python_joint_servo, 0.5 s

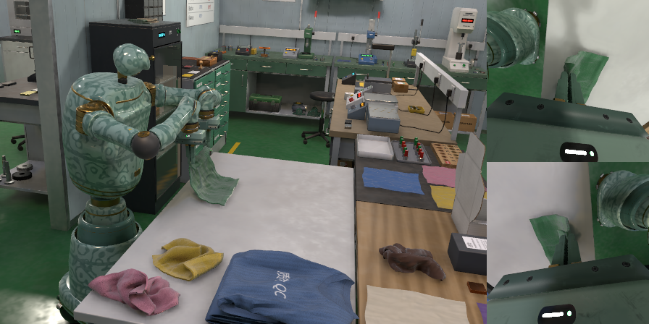R joints 95 33 -73 118 135 -130 40, 436 -110 968, 5 0 -100, -100 -1 -5, 4. L joints 96 34 -74 119 135 -129 41, 431 116 966, 5 0 -100, 100 1 5, 4. Torso joints 250. Base. Camera 989 -1781 1599, -19 92 -34, 97 22 5
right.servo_j([1.661, 0.568, -1.283, 2.058, 2.361, -2.274, 0.707])
right.gripper.move(0.004)
left.servo_j([1.671, 0.595, -1.299, 2.083, 2.355, -2.244, 0.715])
left.gripper.move(0.004)
torso.move(0.250)
base.move(0.000, 0.000, 0.000)

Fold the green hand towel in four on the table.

right.servo_j([1.602, 0.587, -1.291, 2.141, 2.354, -2.250, 0.755])
right.gripper.move(0.002)
left.servo_j([1.617, 0.610, -1.313, 2.162, 2.354, -2.223, 0.769])
left.gripper.move(0.002)
